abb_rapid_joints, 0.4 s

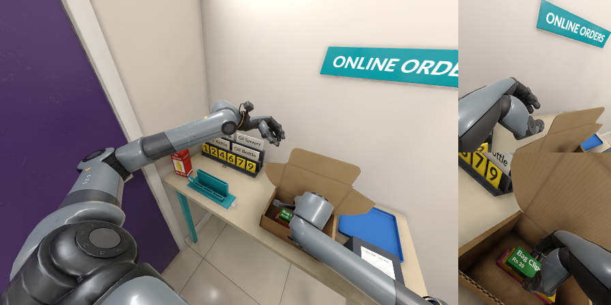R joints 44 38 -66 114 21 -85 79, 525 -15 58, -5 0 -100, 100 1 -5, 38, tips 17 17 124, 26 72 125, 6 71 125, -15 69 121. L joints 39 70 -27 117 82 -42 61, 614 123 318, 1 -77 -64, -99 6 -9, 22, tips 17 -28 123, 25 -65 124, 6 -67 124, -14 -67 121. Torso joints 663. Base. Camera 125 44 612, 69 40 -61, 50 -87 0
T_ROB_R: MoveAbsJ [44.0,37.6,-66.3,114.0,21.1,-84.9,78.7], vmax, fine, tool0;
T_ROB_R: g_MoveTo 37.9;
T_ROB_R: Set_thumb [17.0,17.2,123.7];
T_ROB_R: Set_index [25.8,72.1,125.0];
T_ROB_R: Set_middle [5.6,71.2,125.2];
T_ROB_R: Set_ring [-14.6,69.3,121.2];
T_ROB_L: MoveAbsJ [39.0,69.9,-27.2,116.8,82.5,-42.3,60.5], vmax, fine, tool0;
T_ROB_L: g_MoveTo 21.9;
T_ROB_L: Set_thumb [16.7,-27.6,123.4];
T_ROB_L: Set_index [25.2,-65.5,124.4];
T_ROB_L: Set_middle [5.6,-66.5,124.3];
T_ROB_L: Set_ring [-14.3,-66.7,121.1];
Set_torso [662.8];
Set_base [0.0,0.0,0.0];

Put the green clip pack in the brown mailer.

T_ROB_R: MoveAbsJ [39.8,44.2,-60.4,123.1,19.4,-81.5,80.8], vmax, fine, tool0;
T_ROB_R: g_MoveTo 47.6;
T_ROB_R: Set_thumb [17.0,12.7,123.7];
T_ROB_R: Set_index [27.0,78.8,125.0];
T_ROB_R: Set_middle [5.6,79.9,125.2];
T_ROB_R: Set_ring [-15.7,79.0,121.2];
T_ROB_L: MoveAbsJ [39.0,69.9,-27.2,116.9,82.3,-42.3,60.7], vmax, fine, tool0;
T_ROB_L: g_MoveTo 22.3;
T_ROB_L: Set_thumb [16.9,-27.8,123.1];
T_ROB_L: Set_index [25.1,-65.7,124.4];
T_ROB_L: Set_middle [5.6,-66.6,124.3];
T_ROB_L: Set_ring [-14.8,-66.6,121.2];
Set_base [0.1,0.0,0.0];
